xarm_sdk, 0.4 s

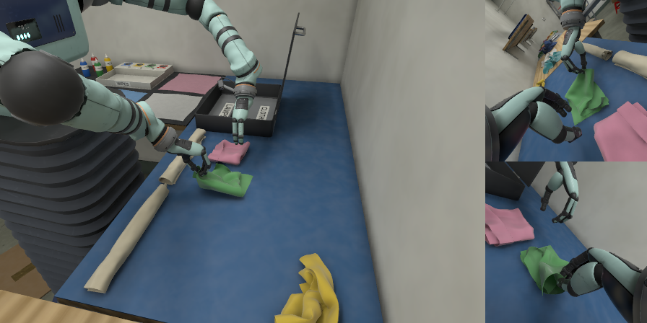R 397 26 68, 12 9 -99, 96 23 14, 0, tips 14 37 103, 17 46 105, 3 46 104. L 469 165 102, 0 -4 -100, -17 98 -4, 30, tips 13 -18 105, 18 -60 105, 3 -61 105. Base. Camera 662 -528 527, -21 79 -58, 97 25 0
right.set_servo_cartesian([396.8, 25.7, 67.6, 172.0, -3.4, 103.6])
right.set_gripper_position(0)
right.move_thumb(13.6, 36.7, 102.6)
right.move_index(17.5, 46.4, 104.7)
right.move_middle(3.0, 46.0, 104.0)
left.set_servo_cartesian([469.4, 164.6, 102.0, -177.7, -0.2, -170.2])
left.set_gripper_position(321)
left.move_thumb(12.7, -17.7, 104.7)
left.move_index(17.7, -60.5, 105.2)
left.move_middle(3.1, -61.0, 105.4)
base.move(0.0, 0.0, 0.0)

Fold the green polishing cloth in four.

right.set_servo_cartesian([400.2, 33.2, 64.6, 172.0, -13.7, 99.5])
right.move_thumb(14.6, 44.6, 99.6)
right.move_index(17.5, 39.8, 102.5)
right.move_middle(3.2, 44.2, 103.2)
left.set_servo_cartesian([469.3, 164.3, 102.0, -177.7, -0.2, -170.2])
left.set_gripper_position(323)
left.move_thumb(12.5, -17.1, 104.7)
left.move_index(17.7, -60.4, 105.3)
left.move_middle(3.1, -60.9, 105.4)
base.move(-0.1, 0.0, 0.0)
